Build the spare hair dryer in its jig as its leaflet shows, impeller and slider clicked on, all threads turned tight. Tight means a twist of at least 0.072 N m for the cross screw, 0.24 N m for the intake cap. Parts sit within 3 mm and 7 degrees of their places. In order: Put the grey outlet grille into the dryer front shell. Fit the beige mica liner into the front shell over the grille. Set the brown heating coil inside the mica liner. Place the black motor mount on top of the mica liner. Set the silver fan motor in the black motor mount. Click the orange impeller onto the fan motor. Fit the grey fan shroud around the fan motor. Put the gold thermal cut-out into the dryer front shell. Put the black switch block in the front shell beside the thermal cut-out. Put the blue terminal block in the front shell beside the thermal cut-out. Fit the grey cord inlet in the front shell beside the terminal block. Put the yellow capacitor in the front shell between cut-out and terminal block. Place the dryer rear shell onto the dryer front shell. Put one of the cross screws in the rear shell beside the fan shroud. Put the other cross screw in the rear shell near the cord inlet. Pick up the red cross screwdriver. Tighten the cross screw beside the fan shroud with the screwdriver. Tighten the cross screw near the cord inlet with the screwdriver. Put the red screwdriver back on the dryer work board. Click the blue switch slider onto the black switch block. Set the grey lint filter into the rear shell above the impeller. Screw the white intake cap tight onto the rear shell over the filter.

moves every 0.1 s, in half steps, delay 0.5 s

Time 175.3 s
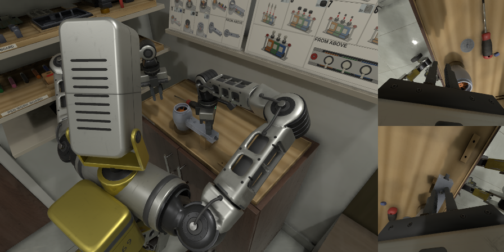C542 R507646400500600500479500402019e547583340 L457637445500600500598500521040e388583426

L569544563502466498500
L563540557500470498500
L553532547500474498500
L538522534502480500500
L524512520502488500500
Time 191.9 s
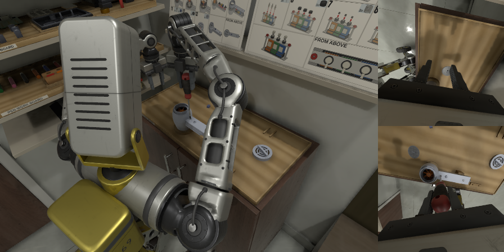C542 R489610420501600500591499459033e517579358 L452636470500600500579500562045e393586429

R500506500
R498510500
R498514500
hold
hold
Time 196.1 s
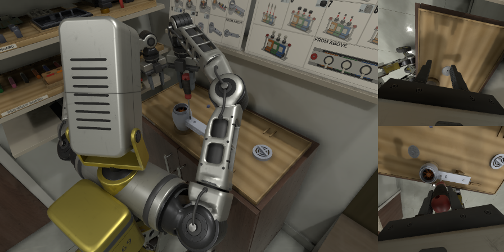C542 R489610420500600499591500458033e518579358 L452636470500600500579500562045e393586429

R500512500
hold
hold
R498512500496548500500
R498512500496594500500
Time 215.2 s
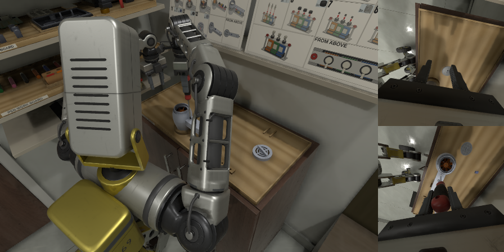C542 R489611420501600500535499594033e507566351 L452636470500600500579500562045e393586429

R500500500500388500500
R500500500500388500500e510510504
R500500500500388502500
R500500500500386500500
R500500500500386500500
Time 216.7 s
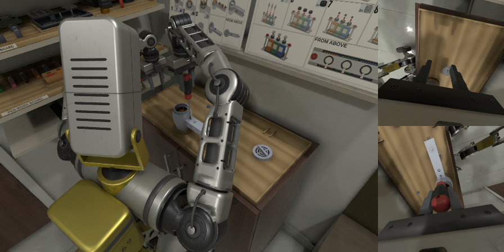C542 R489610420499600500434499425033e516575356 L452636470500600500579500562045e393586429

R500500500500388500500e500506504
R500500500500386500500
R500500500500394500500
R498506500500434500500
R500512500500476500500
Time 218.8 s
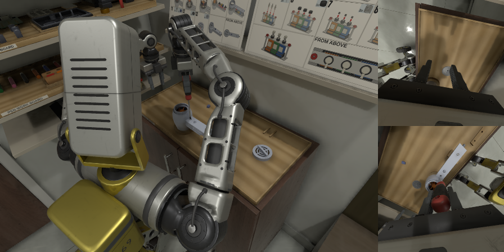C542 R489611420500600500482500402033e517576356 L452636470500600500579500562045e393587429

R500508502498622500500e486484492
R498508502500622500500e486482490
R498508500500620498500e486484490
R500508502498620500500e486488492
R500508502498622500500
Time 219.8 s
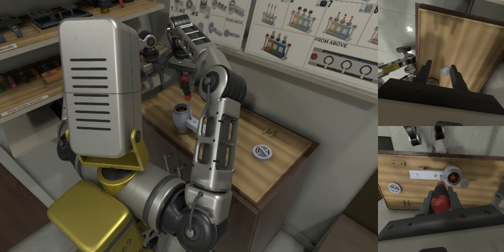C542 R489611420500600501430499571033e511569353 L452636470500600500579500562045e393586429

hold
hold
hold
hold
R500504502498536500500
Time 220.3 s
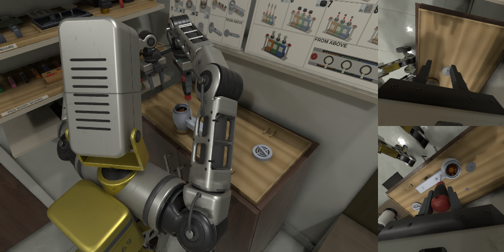C542 R489611420501600501465499594033e510568352 L452636470500600500579500562045e393586429

R500508504498566500500
R500508502498552500500
hold
hold
hold
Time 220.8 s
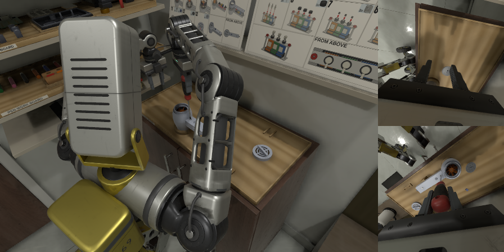C542 R489611420501600501472500596033e510568352 L452636470500600500579500562045e393586429

R498506502500492500500
R498502502500482500500
R500496502500484500500
R500488500500490502500
R500482500500494502500
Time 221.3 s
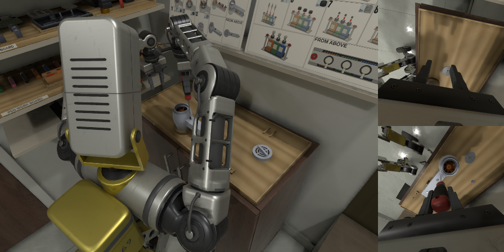C542 R489611420501600500493500600033e509568352 L452636470500600500579500562045e393586429

R500480500500494500500
R500466500
R500450498500494500500
R502458496500480500500
R506480494500462500500
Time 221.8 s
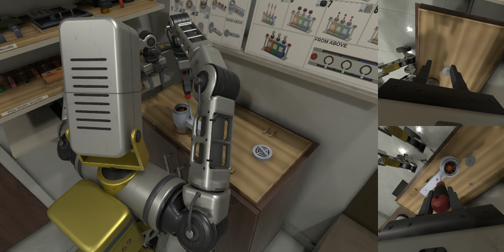C542 R489609421500600500483500598033e508568353 L452636470500600500579500562045e393586429

R510494492500442500500
R512500488502428500500
R512504486502420500500
R512504486500418500500
R512506486500416500500e526496488
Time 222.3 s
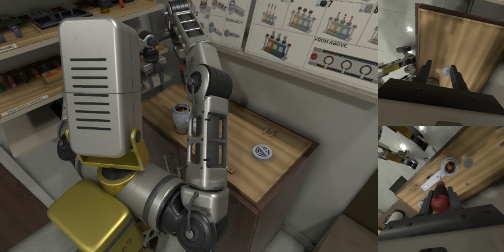C542 R489600420500600500467500594033e505568354 L452636470500600500579500562045e393586429

R512506486500416500500e528496488
R512504486500416502500e530500490
R512504486500416502500
R514506486500416500500
R512504486500416500500
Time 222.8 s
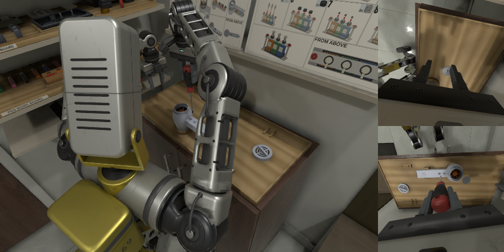C542 R493601416500600501412500548033e513567350 L452636470500600500579500562045e393587429

R512504486500416500500
R512506486500416500500
R512504484500416500500
R512504486500416500500
R514504486500416502500
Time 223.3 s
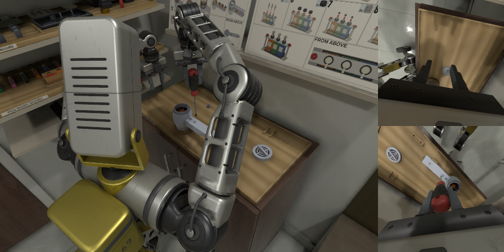C542 R496602413499600500404499472033e521568348 L452636470500600500579500562045e393586429

R512506486498416502500e522510494
R512506486500416500500
R512504486500416500500e518504490
R514504486500416500500e516500486
R512504486500416500500e516500486
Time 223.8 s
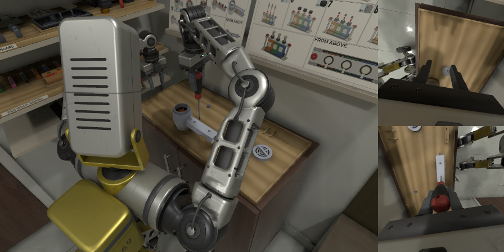C542 R499604409499600500451499413033e529572347 L452636470500600500579500562045e393586429

R512506484500416500500e514498486
R512506486500416500500e516502488
R512504486500418500500e516504488
R512504486500420500500e514500488
R512502488500432500500e512502490
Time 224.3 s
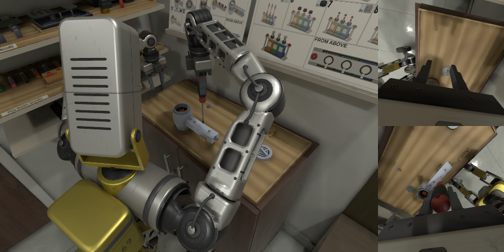C542 R503605405499600499527499404033e534572344 L452636470500600500579500562045e393586429

R508502492500448500500e510506496
R506504496500464500500e508508498
R502504496500478500500
R500506496500488500500
R500506498500494500500
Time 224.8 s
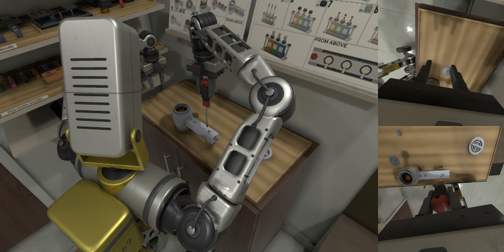C542 R506606401500600499584500446033e538573341 L452636470500600500579500562045e393586429

R502506500
R500504500
hold
hold
hold
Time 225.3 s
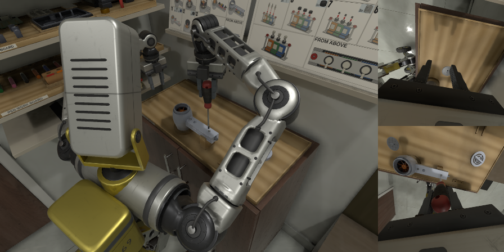C542 R507608400500600499593500464033e540574340 L452636470500600500579500562045e393587429

R502502500
R502504500
R502508498
R502510500
R500510500
R500510500
hold
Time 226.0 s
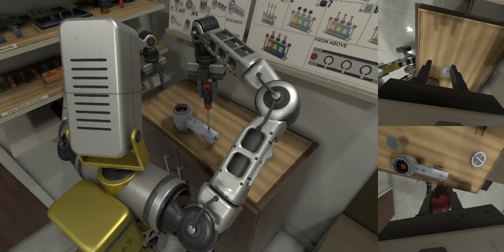C542 R507609400500600499593500464033e540575340 L452636470500600500579500562045e393587429

hold
R500512502498546500500
R500512502498594500500
R498512502500616500500e492478486
R498512502500618500500e490474484
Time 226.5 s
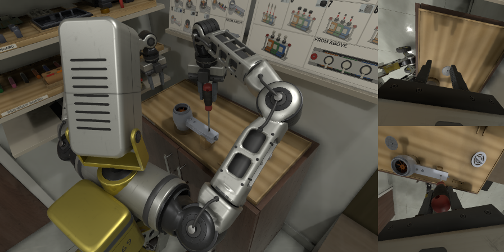C542 R507610400500600500593500464033e541575340 L452636470500600500579500562045e393587429

R498512502500618500500e488476484
R500510502500618500500e486478484
R500510502500618500500e486478484
R500510502500618500500e484476486
R498510502500616500500e482476486
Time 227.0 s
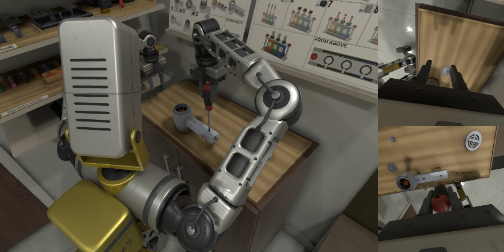C542 R507610400500600499552499414033e539571338 L452636470500600500579500562045e393586429

R498510502500616500500e478476486
R498510502500618500500e476476486
R500510502500618500500e474476486
R500510502500618500500e470476486
R498508502500618500500
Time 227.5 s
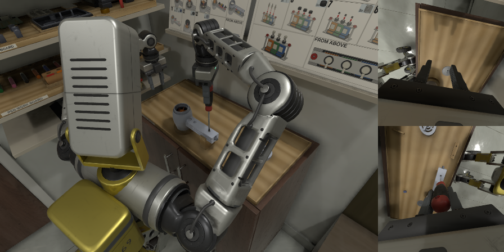C542 R507610400499600500449499414033e534564334 L452636470500600500579500562045e393586429

R498508502500618498500e480486494
R498508502500618498500e496496498
R500508502500618500500e500500498
R502508502500618500500e500500498
R500508502500618500500e500500500
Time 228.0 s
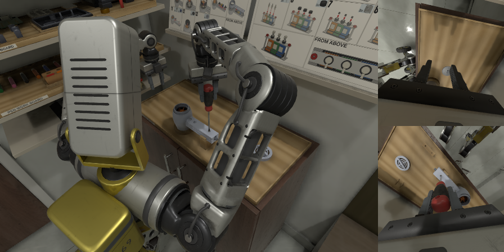C542 R507610400499600500400499504033e526558330 L452636470500600500579500562045e393587429

R500508502500618498500e502500500
R500508502500618498500e500502500
R500508502500608500500e488494496
R500502502500556500500e486492496
R500498500500496500500
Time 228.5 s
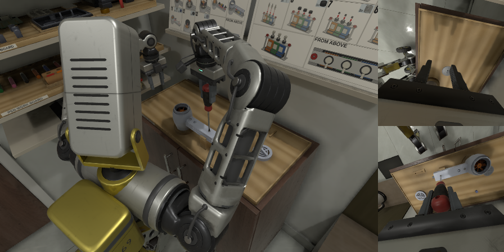C542 R507610400500600500457500590033e525557330 L452636470500600500579500562045e393586429

R500496500500442500500
R500496500502406500500
R500498500502390500500
R500498500500388502500
R500498500500388502500e526522510
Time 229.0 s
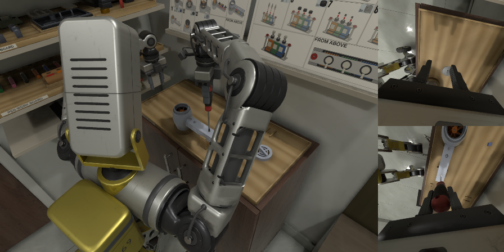C542 R507610400501600499533500595033e524556330 L452636470500600500579500562045e393586429

R500500500500388500500
R500500500502388500500
R500500500500388500500
R500500500500388500500e518522512
R500500500500388500500
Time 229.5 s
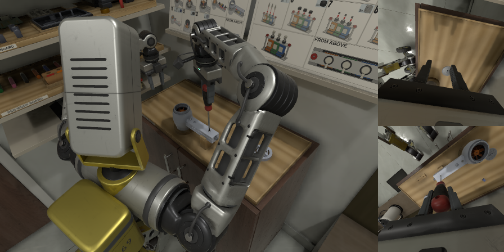C542 R507610400500600500447500585033e532562333 L452636470500600500579500562045e393586429

R500500500500388502500
R500500500500386502500
R500500500500386500500e512522512
R498500500500388500500
R498500500500388500500
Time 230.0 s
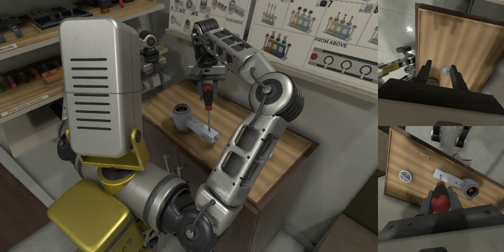C542 R507610400500600500400500497033e537568336 L452636470500600500579500562045e393586429

R500502500500386500500e506516510
R500502500500386502500e502504502
R500500500500388502500e498496498
R500500500500388502500e498498500
R500500500500386500500e498498500
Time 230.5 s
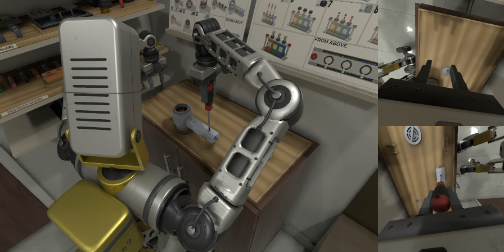C542 R507610400499600500452500412033e541575340 L452636470500600500579500562045e393586429

R500500500500386500500e500500502
R500500500500396500500e500502502
R500506500500434500500e500498498
R498512500500474500500
hold
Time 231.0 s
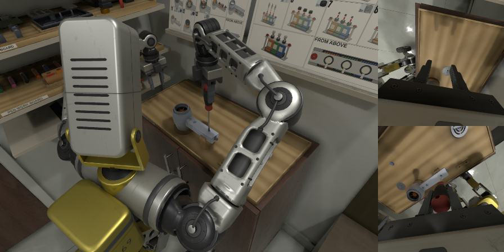C542 R507610400499600499552500415033e541575340 L452636470500600500579500562045e393586429

hold
hold
hold
R500510500500548502500e496490492
R500510502500596502500e492480486
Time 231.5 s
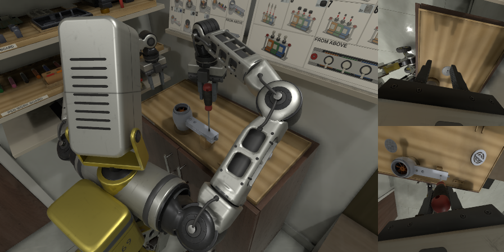C542 R507610400500600499592499461033e541575340 L452636470500600500579500562045e393586429

R500510502500616500500e490478486
R498510502498618500500e488478486
R500510502500620500500
R500510500500618500500
R500508500500618500500
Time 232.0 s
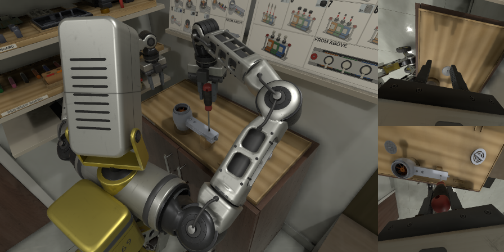C542 R507610400500600499581500441033e539572338 L452636470500600500579500562045e393587429

R498508502500618500500e480474484
R498508502500618500500e476472484
R498508502500618500500e476474486
R500508502500618500500e474476486
R500508502500618500500e472476486
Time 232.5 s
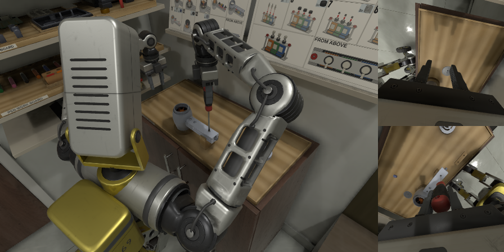C542 R507610400499600499487499401033e536567335 L452636470500600500579500562045e393586429

R500508502500618500500e470476486
R500508502500618500500e478484490
R498508502500618500500e490494496
R500508502500618500500e500500498
R500508502500618500500e500500498
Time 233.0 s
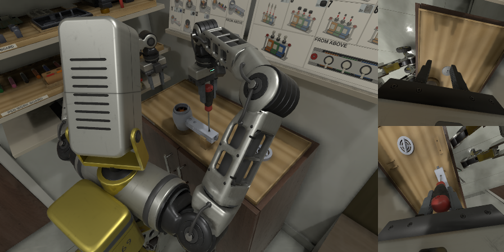C542 R507610400500600500407500464033e528559331 L452636470500600500579500562045e393586429

R500508502500618500500e500500500
R500508502500618500500e504502500
R500508502500618500500e500500500
R500508500500618500500e500500500
R500506500500610500500e504502500
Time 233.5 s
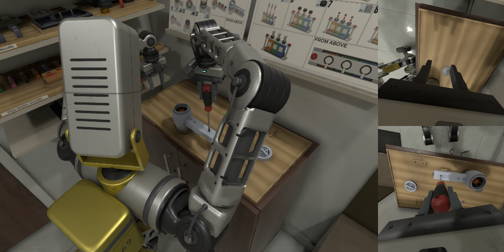C542 R507610400500600500423500564033e525557330 L452636470500600500579500562045e393586429

R500500502500560500500
R500496502500498500500
R500494500500442500500
R500496500502406500500
R502498500502392500500
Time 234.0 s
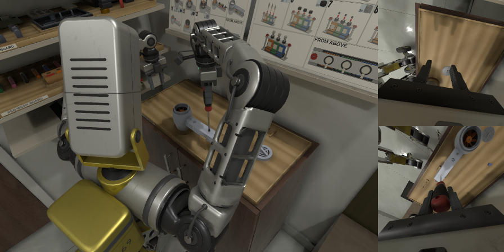C542 R507610400501600500519500598033e525557330 L452636470500600500579500562045e393586429

R500500500500388500500e524520508
R500500500500388500500
R498500500500388500500
R500500500500388500500e522522512
R500500500500388502500
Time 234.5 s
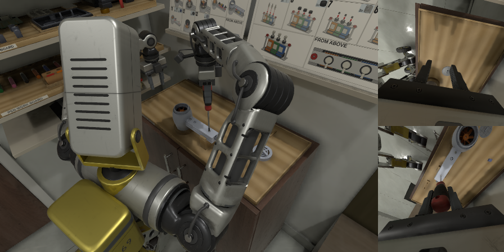C542 R507610400501600500486500599033e530561332 L452636470500600500579500562045e393586429

R500500500500386502500
R500500500500386500500e516522512
R500500500500388500500
R498500500500388500500
R500500500500388500500
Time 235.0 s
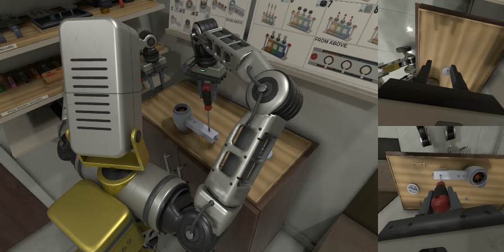C542 R507610400500600501408500538033e536567335 L452636470500600500579500562045e393586429

R500500500500386500500e510522512
R500500500500386500500
R500500500500388502500e502506504
R500500500500388500500
R500500500500388500500e498498500
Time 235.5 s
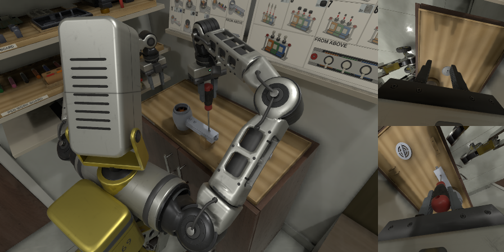C542 R507610400499600500421500439033e540573339 L452636470500600500579500562045e393586429

R500502500500386500500e496496498
R500498500500386500500e496494496
R500498500500386500500e498500500
R500500500500396500500e500496498
R500508500500434500500
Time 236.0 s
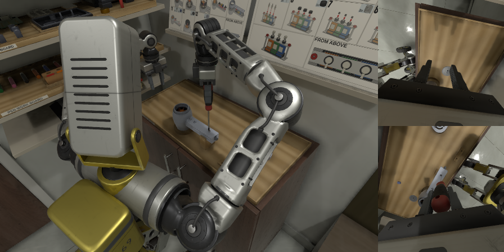C542 R507610400499600500513500401033e541576341 L452636470500600500579500562045e393586429

R500512500
R500510500500496500500
hold
hold
R500510500500548500500
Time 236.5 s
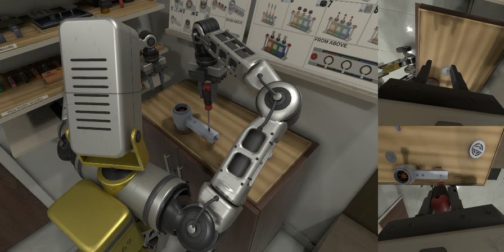C542 R507610400500600499590500456033e541575340 L452636470500600500579500562045e393586429

R500510502500596500500e492482488
R500510502498616500500e490478484
R500510502498618500500e488478486
R500510500500618500500e490478484
R498510500500618500500e488478484
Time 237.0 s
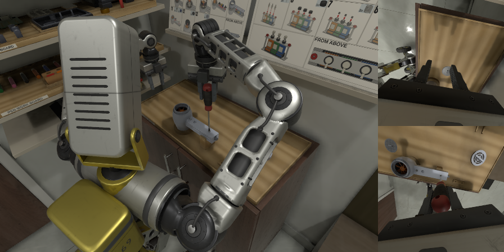C542 R507610400500600499590499457033e541575340 L452636470500600500579500562045e393586429

R498510502500618500500e486478486
R498510502500618500500e484478486
R500510502500618502500e482478486
R500510502500618502500e478476486
R498508502500618500500e476476486
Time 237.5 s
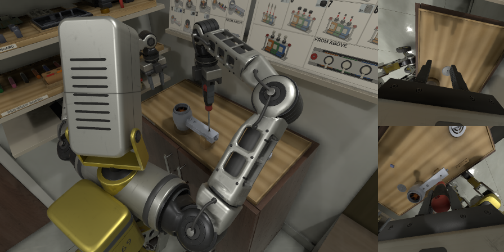C542 R507610400500600500508500400033e537568336 L452636470500600500579500562045e393586429

R498508502500618498500e474476486
R498508502500618500500e470476488
R500508502500618500500e468476488
R500508502500618500500e480486492
R500508502500618500500e498498498
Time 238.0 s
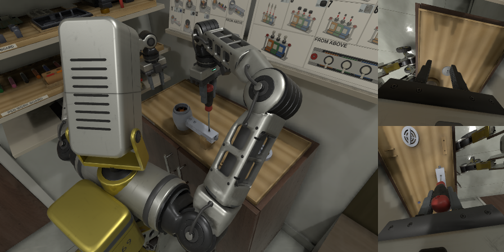C542 R507611400499600500417499445033e531562332 L452636470500600500579500562045e393586429

R500508502500618500500e506504500
R500508502500618500500e500500500
R500508502500618500500e498500500
R500508500500618498500e500500500
R500508500500618498500e502502500
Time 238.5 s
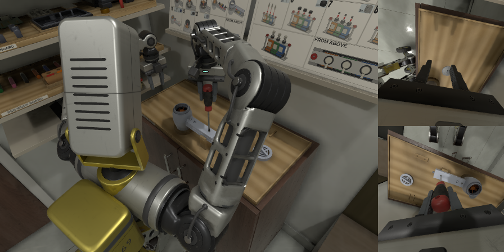C542 R507611400500600500412500547033e525557331 L452636470500600500579500562045e393586429

R500506500500608500500e488494498
R500502502
R500496502500500500500
R500494500500444500500
R500496500502406500500
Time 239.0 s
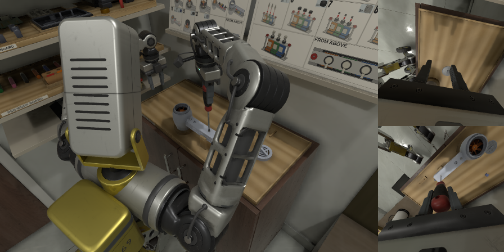C542 R507611400501600500498500600033e525557331 L452636470500600500579500562045e393586429

R500500500502390500500
R500500500500388500500e528520510
R500500500500388500500
R500500500500388500500
R500500500500388502500
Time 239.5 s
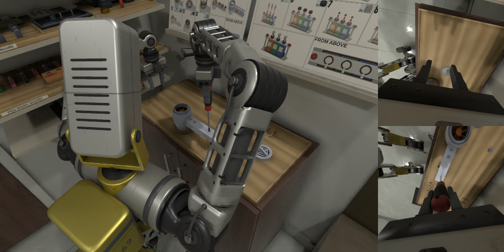C542 R507610400501600500507500600033e527558331 L452636470500600500579500562045e393587429

R500500500500388502500e520522512
R500500500500388500500
R500500500500386500500
R500500500500386500500
R500500500500388500500
